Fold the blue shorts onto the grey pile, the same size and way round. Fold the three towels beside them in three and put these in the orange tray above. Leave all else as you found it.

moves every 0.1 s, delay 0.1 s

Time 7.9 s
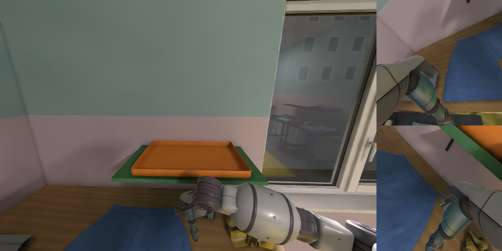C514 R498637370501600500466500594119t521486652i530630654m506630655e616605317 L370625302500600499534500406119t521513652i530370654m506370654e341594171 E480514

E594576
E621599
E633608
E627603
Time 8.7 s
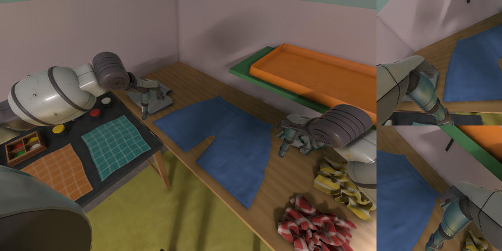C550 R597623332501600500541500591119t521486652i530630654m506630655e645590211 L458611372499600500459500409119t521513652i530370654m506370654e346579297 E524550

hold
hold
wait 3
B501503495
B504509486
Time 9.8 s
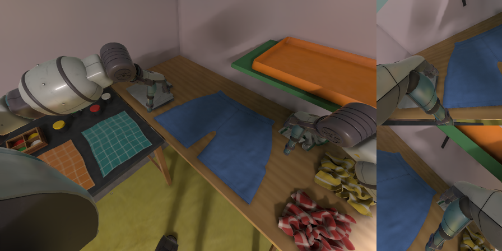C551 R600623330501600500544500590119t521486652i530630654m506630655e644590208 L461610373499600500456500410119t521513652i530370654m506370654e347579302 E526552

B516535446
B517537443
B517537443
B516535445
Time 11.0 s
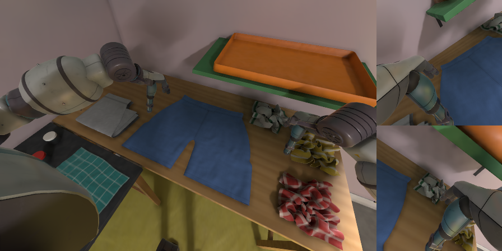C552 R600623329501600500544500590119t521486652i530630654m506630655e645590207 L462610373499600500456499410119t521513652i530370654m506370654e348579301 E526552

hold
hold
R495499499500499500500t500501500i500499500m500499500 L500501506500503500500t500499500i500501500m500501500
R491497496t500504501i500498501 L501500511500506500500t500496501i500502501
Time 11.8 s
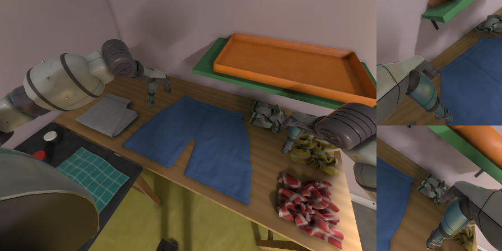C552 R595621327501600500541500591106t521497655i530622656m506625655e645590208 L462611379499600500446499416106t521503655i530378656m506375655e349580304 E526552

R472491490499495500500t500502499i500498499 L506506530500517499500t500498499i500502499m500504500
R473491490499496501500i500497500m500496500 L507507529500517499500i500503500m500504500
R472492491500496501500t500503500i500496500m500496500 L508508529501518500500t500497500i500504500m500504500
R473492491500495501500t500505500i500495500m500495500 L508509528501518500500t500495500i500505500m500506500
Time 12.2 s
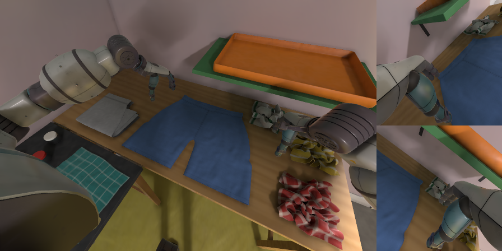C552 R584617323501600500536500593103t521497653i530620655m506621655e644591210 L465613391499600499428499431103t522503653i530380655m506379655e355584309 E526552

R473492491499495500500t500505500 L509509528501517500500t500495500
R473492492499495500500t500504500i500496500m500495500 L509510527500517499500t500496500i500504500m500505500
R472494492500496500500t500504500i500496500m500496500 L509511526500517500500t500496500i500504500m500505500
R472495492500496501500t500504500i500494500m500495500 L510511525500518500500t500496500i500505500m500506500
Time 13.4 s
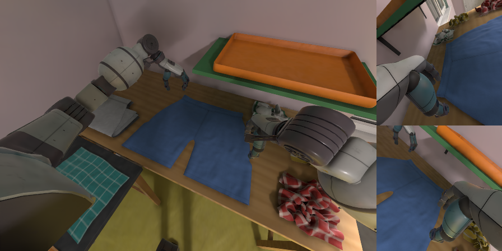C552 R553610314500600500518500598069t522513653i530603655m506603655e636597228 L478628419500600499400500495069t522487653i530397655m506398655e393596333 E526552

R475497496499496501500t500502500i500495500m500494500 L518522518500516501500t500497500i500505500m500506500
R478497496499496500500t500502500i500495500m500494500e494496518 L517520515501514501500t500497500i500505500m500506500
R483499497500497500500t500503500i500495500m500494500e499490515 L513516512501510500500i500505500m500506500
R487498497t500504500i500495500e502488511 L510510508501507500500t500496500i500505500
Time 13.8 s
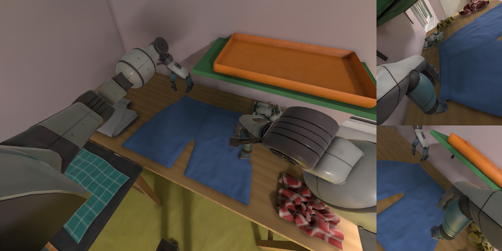C552 R542608312500600500513500599055t522520653i530596655m506596655e632598236 L485637427500600499402501518055t522480653i530404655m506405655e410594340 E526552

R493500498500499501500t500504500e501494506 L505506504500504501500t500501500i500501500m500501500
Rm500498499 L503501501t500493499i500505499m500503499
Rt500509499i500493499m500496499 Lt500499500i500502500m500500499
Rt499500500i500499500m500499500 Lt500498500i500502500m500501500
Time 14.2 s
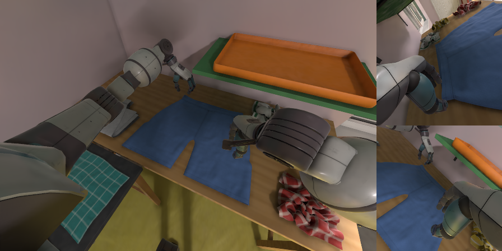C552 R538608311500600500510500599045t522525653i530590655m506591655e633595240 L489640430500600500404500527046t522476653i530409655m506410655e416593343 E526552

Rt500499500i500501500m500501500 Li500499500m500499500
hold
R498501500499500501500
R494502499499500503500i500501500e499500501
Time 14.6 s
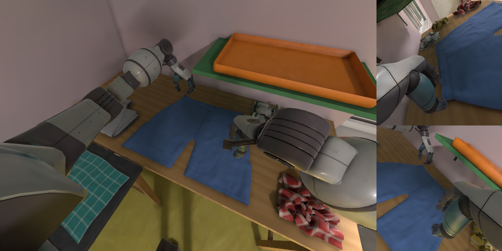C552 R538608311500600500510500599043t521526653i530589655m506590654e633595239 L489640430500600500404500527044t522474653i530410654m506410654e416593343 E526552

R488503499498500505500e500500502
R483504498498500508500e498501501
R478505497496500511500e497502501
R474507495495501513500e498503501
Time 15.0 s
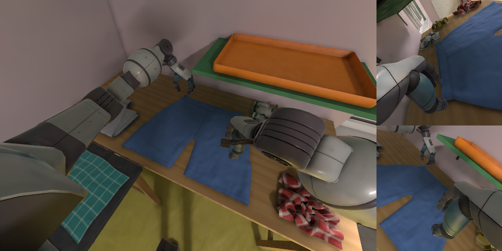C552 R534609311495600498510502599044t522526653i530590655m506590654e632595240 L489640430500600500404500527044t522474653i530410654m506410654e416593343 E526552

R470506494494501516500e497503502
R465506492493502518500e497504502
R461504490491502521500e496504502
R457502488488503523500e496504503
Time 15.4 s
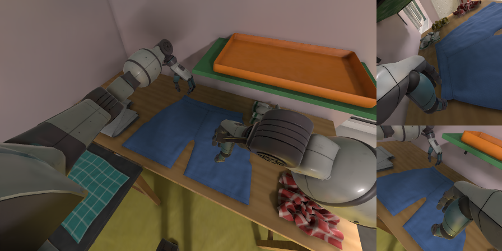C552 R521612308473596490510513599044t522526653i530590655m506590654e631596241 L489641430500600500404500527044t522474653i530410654m506410654e416593343 E526552

R454500486485504525500e495506503
R452497485483506527500e494506504
R451493484480507528500e495506503
R452489483477509529500e494507503
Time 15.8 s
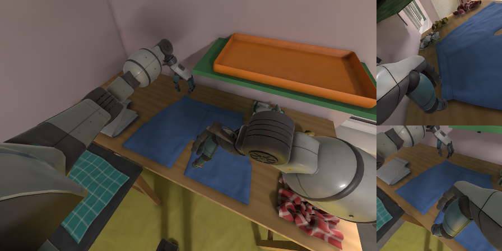C552 R504612303447582478508531595044t522526653i530590655m506590654e629598243 L489641430500600500404500527044t522474653i530410654m506410654e416593343 E526552

R452483484474510530500e493507503
R453479484470511531500e493508503
R456474488466512532500e493508503
R460471492462513531500e492508503
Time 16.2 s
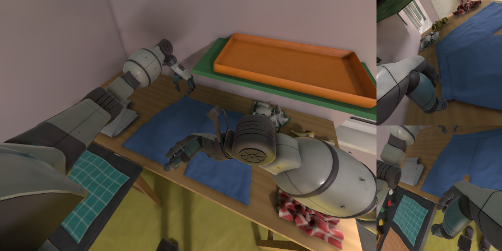C552 R481604295415539465499565576044t522526653i530590655m506590654e626601246 L489641430500600500404500527044t522474653i530410654m506410654e416593343 E526552

R465469498459514531500e492508504
R471467506456514530500e492507504
R478467514455514529500e492508503
R485467524455515529500e492507503
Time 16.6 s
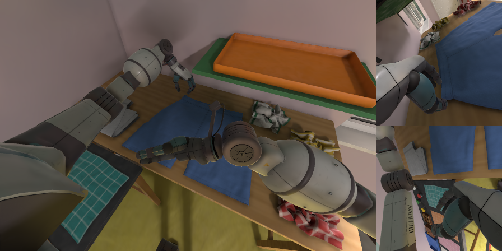C552 R465589294404483476475591534044t522526653i530590655m506590654e622603248 L489641430500600500404500527044t522474653i530410654m506410654e416593343 E526552

R492471532455515528500e494506502
R499477540454515528500e494506502
R505482546453515528500e494505502
R509492550452516527500e494507501
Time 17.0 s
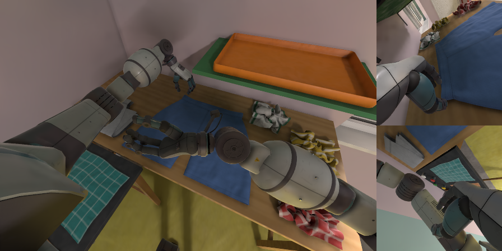C552 R462577306416448512447584492044t522526653i530590655m506590654e620605249 L489641430500600500404500527044t522474653i530410654m506410654e416593343 E526552

R513501552451516527500e493507501
R516510553451516528500
R518518551451516529500
R518521547452516528500e491507505
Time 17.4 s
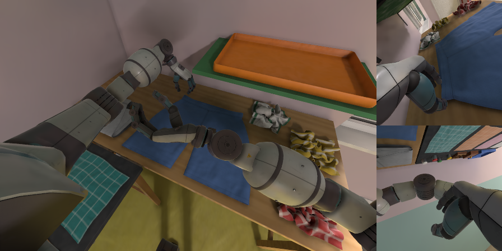C552 R468575331449450570414534462044t522526653i530590655m506590654e617608250 L489640430500600500404500527044t522474653i530410654m506410654e416593343 E526552

R516519541456515527500e490505508
R512515534460513524500e489502512
R509512527464512522500e489499514
R506513521466511519500e489498515
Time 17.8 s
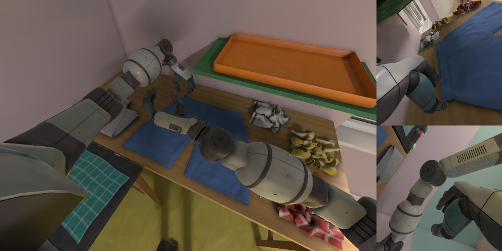C552 R475584349478489597405479476044t522526653i530590655m506590654e613610253 L489640430500600500404500527044t522474653i530410654m506410654e416593343 E526552

R504516515467511517500e489498515
R501519510467510515500e488498515
R499522504467509513500
R497524498468508511500
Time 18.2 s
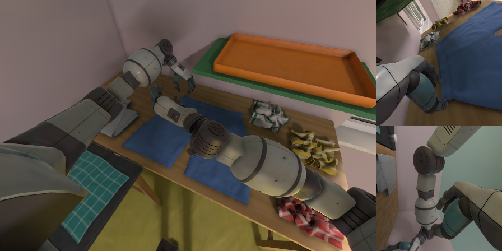C552 R477592355490530595412452506044t522526653i530590655m506590654e609609259 L489641430500600500404500527044t522474653i530410654m506410654e416593343 E526552

R496525493469508509500
R495524489471507507500
R495523485472507505500
R495522481473506504500e491495513
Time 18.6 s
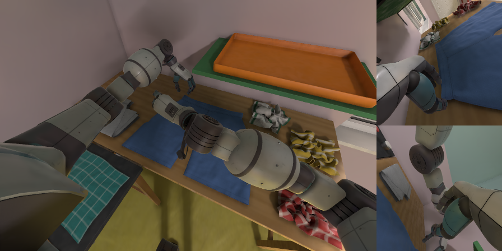C552 R476603353493566575422450537044t522526653i530590655m506590654e605609264 L489641430500600500404500527044t522474653i530410654m506410654e416593343 E526552

R494520478474505503500
R495517476476504502500
R496516475477503500500
R496513475479503499500
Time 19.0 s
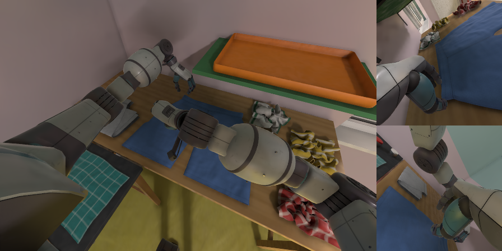C552 R474613343494588548427463558044t522526653i530590655m506590654e601607268 L489641430500600500404500527044t522474653i530410654m506410654e416593343 E526552

R497511476481503499500
R498509476483502499500e494495509
R499507478484501498500
R499505480486501498500
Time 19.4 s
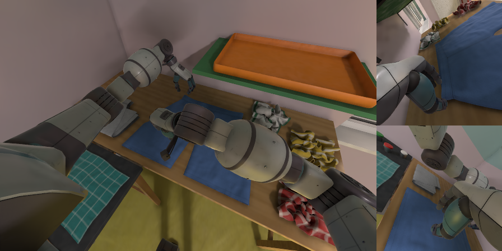C552 R473618332496597523430481568044t522526653i530590655m506590654e598607271 L489641430500600500404500527044t522474653i530410654m506410654e416593343 E526552

R499504482488501498500
R499503484490501498500
R500502487492500498500
R500502490494500499500
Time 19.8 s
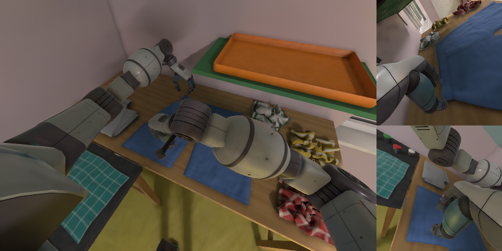C552 R473620324498600508430493571044t522526653i530590655m506590654e596605274 L489640430500600500404500527044t522474653i530410654m506410654e416593343 E526552

R500501494496500499500
R500501497
R500500499
hold
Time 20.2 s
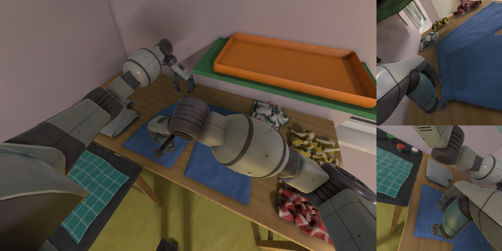C552 R473620320500600500430500572044t522526653i530590655m506590654e596605274 L489640430500600500404500527044t522474653i530410654m506410654e416593343 E526552

hold
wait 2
Le493490503
Le488483505
L499499501e486478506
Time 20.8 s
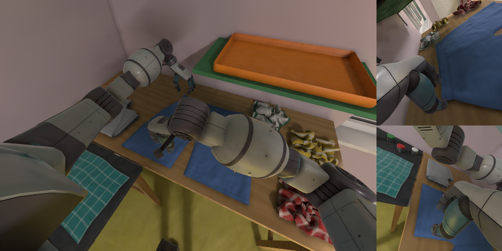C552 R473620320500600500430500572044t522526653i530590655m506590654e596605274 L489641430500600500404500527044t522474653i530410654m506410654e415592343 E526552

Le488480506
Le489480506
Le489480505
Le491479505
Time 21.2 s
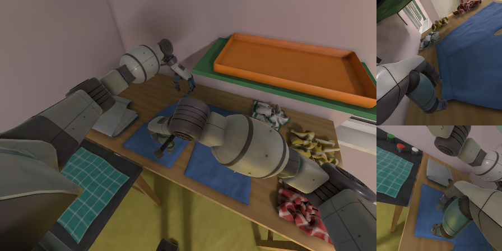C552 R473621320500600500430500572044t522526653i530590655m506590654e596605274 L489641430499600500404499527044t522474653i530410654m506410654e410584346 E526552

Le492479505
L500499500e494480505
Le494480505
Le495479505
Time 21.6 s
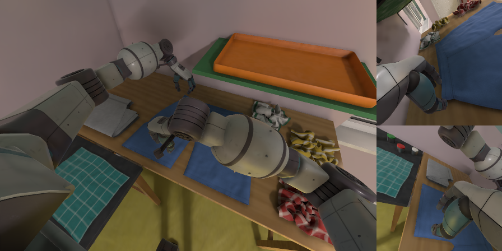C552 R473620320500600500430500572044t522526653i530590655m506590654e596605274 L489641430499600500404500527044t522474653i530410654m506410654e407576348 E526552

Le496481504
hold
hold
hold
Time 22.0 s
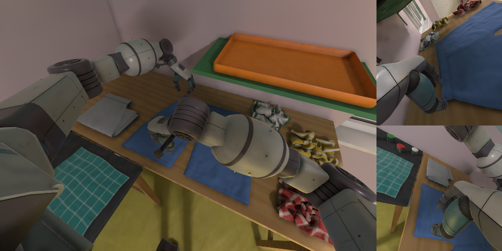C552 R473620320500600500430500572044t522526653i530590655m506590654e596605274 L489640430500600500404500527044t522474653i530410654m506410654e406569350 E526552

hold
R492500504500499500500
R483500508500498500500
R472501512500496500500
R466504515500495500500 L499501500
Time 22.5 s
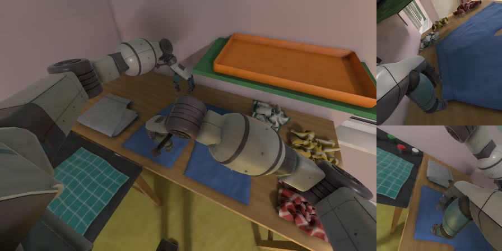C552 R470620322500600500429500571044t522526653i530590655m506590654e593605277 L489640430500600500404500527044t522474653i530410654m506410654e405569350 E526552

R460506517500494500500e467496521 L500502499
R457508519500494500500e464495521 L500503498
R456510519500493500500 L501503498
R458512518500493500500e465497517 L500504498
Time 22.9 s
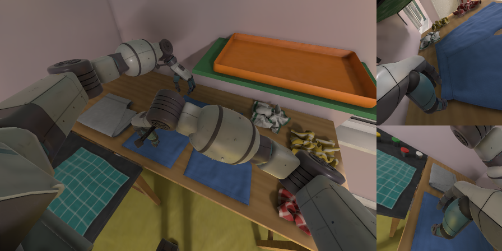C552 R457622327500600500425500566044t522526653i530590655m506590654e580604285 L489641430500600500404500527044t522474653i530410654m506410654e405569349 E526552

R460514518501493501500e474485520 L501504499501501499500
R463516517501493501500e481470525 L501504499
R466517517501493501500e482468524 L501504498
R468519516500493501500e477483516 L501506498
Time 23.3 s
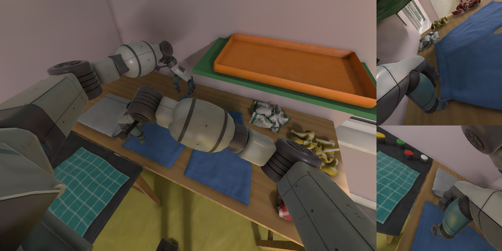C552 R439628335501600500418501557044t522526653i530590655m506590654e568597293 L489643429501600500404500528044t522474653i530410654m506410654e405570349 E526552

R469523514500493501500e474499507 L500508498
R471527513500494501500e473506502 L501508498
R476530512501495501500e477509500 L500509498
R481530510501496501500 L501510498
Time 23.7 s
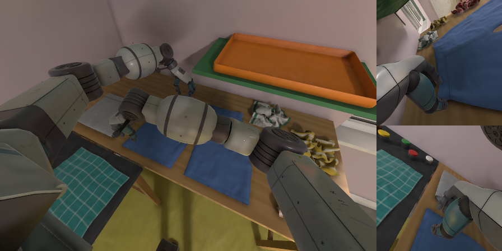C552 R426637341501600499413501549044t522526653i530590655m506590654e558594298 L489646428501600501404500528044t522474653i530410654m506410654e405571349 E526552

R487527507500496501500 L500510498
R491520505 L501506499
R495511503
R498505500501500500500
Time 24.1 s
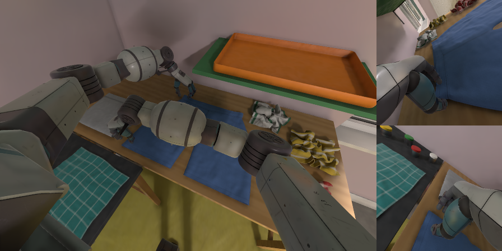C552 R420647345500600499410501544044t522526653i530590655m506590654e551597297 L489649428501600501404500528044t522474653i530410654m506410654e405573348 E526552

hold
hold
hold
R500503500 L500503500
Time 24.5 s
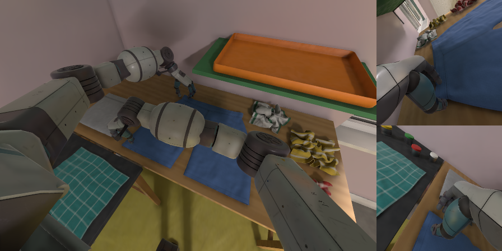C552 R419648345500600500410500544044t522526653i530590655m506590654e550597297 L490649428501600501404500528044t522474653i530410654m506410654e405573348 E526552

R500508500 L500507500
R500513500 L500511500
R500514501 L500512500
R500511501 L500511500
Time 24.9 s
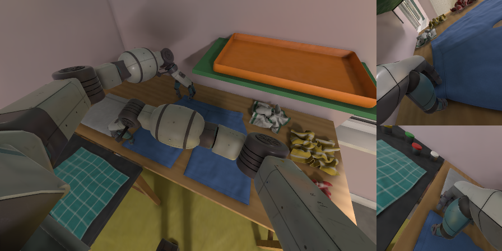C552 R419651345500600500410500544044t522526653i530590655m506590654e550599296 L490651428501600500404500528044t522474653i530410654m506410654e406574348 E526552

R500507501 L500508500
R500504500 L500505500
R500504500
Lm499499501
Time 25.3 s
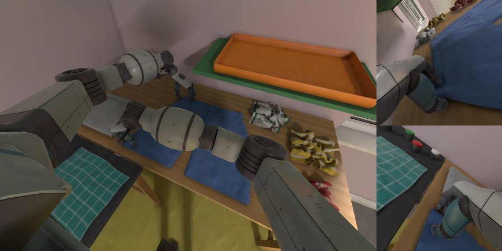C551 R419654345500600500410500544044t521526653i530590655m506590654e550600296 L490654428501600501404501528044t522474653i529410654m506410654e407576348 E526552

L500504500i501499501
hold
hold
hold
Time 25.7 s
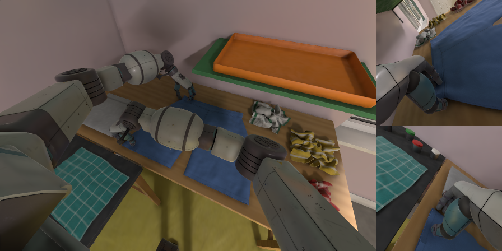C551 R419654345501600500410501544044t521526653i530590655m506590654e549600296 L490654428501600500404501528043t522474653i530411654m505410654e407576348 E526552

hold
R501503501 Li501498501m500499501
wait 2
Li500497500
Lm501498500
Rt500502500i500498500m500499500 L500504500t500498500i500501500m500501500
Rt500503500 Lt500497500i500502500m500502500
Rt501511498i500493499m500497499 L500504500t500491499i500506499m500504499
Rt500501500i500499500m499500500 Lt500499500i500501500m500501500
Rt501507499i500496499m500498500 Lt499500500i500501500m500502500
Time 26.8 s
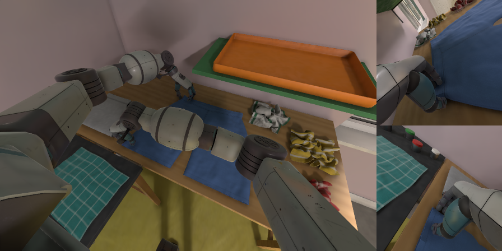C551 R419654345501600500410501544039t521528653i530587654m506589654e549600296 L490654428501600500404501528038t522470653i530412654m506412654e407576348 E526552

Rt501516497i500490498m500494499 Lt500498500i500501500m500501500
Rt503527492i500483495m500490497 Lt501488498i500507499m500504499
R499503500t503525493i500485496m500491498 Lt502480495i500513497m500507498
Rt501510498i500493499 Lt501483495
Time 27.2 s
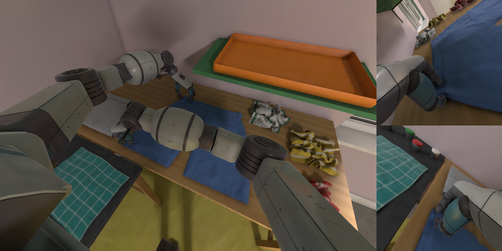C551 R419655345501600500410501544007t523549648i530572651m506581652e550600296 L490654428501600500404501528027t522463652i530416654m506415654e407576348 E526552

R500502500t499495503i500502502m500498501 Lt500494499i500506499
R500502500t499492503i500503502 L499503501t499503502i500501501m500501501
R500503500t499492503i500504502m500500501 Lt499506502i500499501m500500501
Rt499493503m500500501 L500504501t499505502i500499501
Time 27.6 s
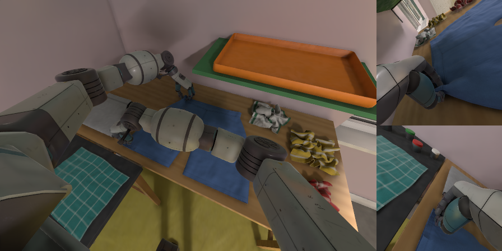C551 R419655345500600500410500544003t523550649i530570651m506578653e550601296 L490654428501600500404501528013t523454650i530422653m506420653e407576348 E526552

R500504501t499493503i500505503 Lt499504501
Li500498501m500500501
Rt499491502i500507502m500502501 Lt500503501i500497501m500499501
Rt499489502i500511502m500504501 Lt500505501i500496501m500498501
R501504501t499487503i500513503m500505501 Lt500506501i500495502m500497501
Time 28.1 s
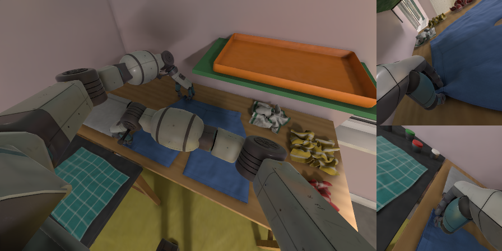C551 R419655345500600500410500544008t523546651i529571652m506578654e550601296 L490654428501600500404501528020t522461653i530422653m506420654e407576348 E526552

Rt499487503i501512503 Li500495502
Rt498486503i501510502m500504501 L500504500i500494502m500497501
Rt498485502i501510501m500502500 Li500493501
R501504500t498483503i501511502m500501500 Li500493501m500498501
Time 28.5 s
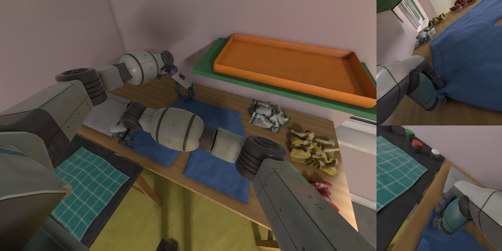C551 R419654345500600500410500544020t522541652i530580654m506583655e550601296 L490654428501600501404501528026t521466653i530421654m506418654e407576348 E526552

Rt499493502i500500501m500498500 Lt500498500i500497501m500501500
Rt500502500i500497499m500499499 Lt500496499i500501500
R502504501t501512498i499491498m500496499 L500504500t501490498i500505499m500503499
Rt502520495i499487496m500494498 L500504501t501485496i500508498m500504498
